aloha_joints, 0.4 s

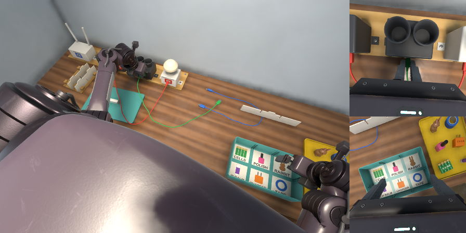R joints -16 -2 2 126 -1 -89 -2, 423 -231 169, 35 0 -94, 0 -100 0, 110. L joints 12 22 32 66 -44 -63 22, 510 534 57, 32 8 -94, 25 -97 0, 12. Torso joints 795. Base. Head 34 62. Camera 103 36 747, 39 27 -88, 56 -83 0
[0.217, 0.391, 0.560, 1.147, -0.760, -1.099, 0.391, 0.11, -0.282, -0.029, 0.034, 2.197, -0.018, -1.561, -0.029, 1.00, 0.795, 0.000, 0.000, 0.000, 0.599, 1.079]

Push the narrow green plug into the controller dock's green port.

[0.250, 0.409, 0.527, 1.097, -0.723, -1.071, 0.375, 0.00, -0.273, -0.025, 0.030, 2.188, -0.017, -1.564, -0.025, 1.00, 0.795, 0.000, 0.000, 0.000, 0.597, 1.079]
